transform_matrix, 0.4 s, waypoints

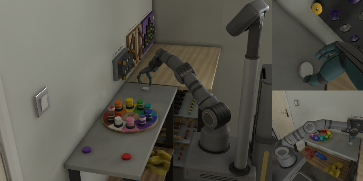R 504 -428 47, 0 0 -100, 97 -23 0, 53, tips 13 6 104, 17 72 105, 4 72 105. Base. Camera -4 1459 952, 26 -86 -44, -96 -27 -4
matrix: 0.232 0.973 0.001 0.504 0.973 -0.232 0.002 -0.428 0.002 0.000 -1.000 0.047; gripper: 0.053; thumb: 0.013 0.006 0.104; index: 0.017 0.072 0.105; middle: 0.004 0.072 0.105
base: 0.000 0.000 0.000

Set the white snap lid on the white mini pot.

matrix: 0.232 0.973 0.001 0.503 0.973 -0.232 0.002 -0.430 0.002 0.000 -1.000 0.013; gripper: 0.054; index: 0.017 0.073 0.105
